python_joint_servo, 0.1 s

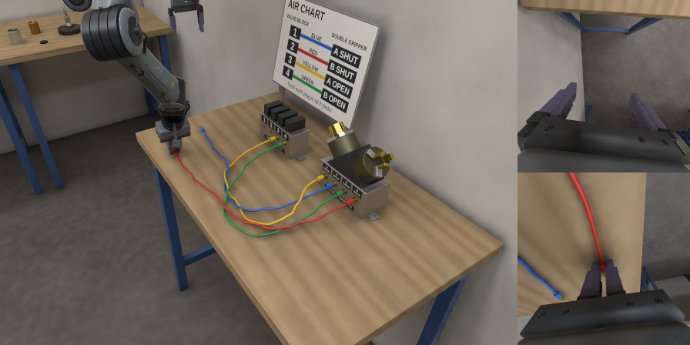R joints -28 48 -43 99 -22 -27 -18, 70 -217 16, -2 34 -94, -100 -6 0, 13. L joints -27 7 -13 133 0 -105 105, 258 190 252, 0 0 -100, -100 -1 0, 94. Torso joints 717. Base. Camera -105 -1330 747, 31 73 -61, 92 -40 -1
right.servo_j([-0.488, 0.833, -0.750, 1.727, -0.386, -0.470, -0.321])
right.gripper.move(0.013)
left.servo_j([-0.478, 0.115, -0.220, 2.327, 0.001, -1.834, 1.832])
left.gripper.move(0.094)
torso.move(0.717)
base.move(0.000, 0.000, 0.000)

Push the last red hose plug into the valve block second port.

right.servo_j([-0.491, 0.843, -0.745, 1.747, -0.391, -0.478, -0.310])
right.gripper.move(0.000)
